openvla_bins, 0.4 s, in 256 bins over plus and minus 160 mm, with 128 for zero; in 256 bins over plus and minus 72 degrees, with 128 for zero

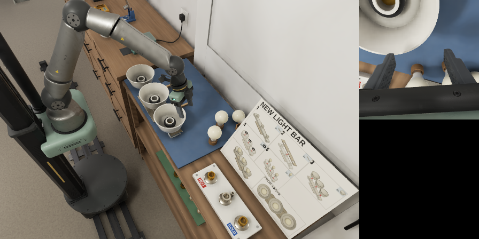R 28 -44 1082, 21 69 69, 50 -68 53, 69. Base. Camera 953, 1 -62 -78

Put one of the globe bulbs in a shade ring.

151 125 127 105 85 75 166 128 128 128
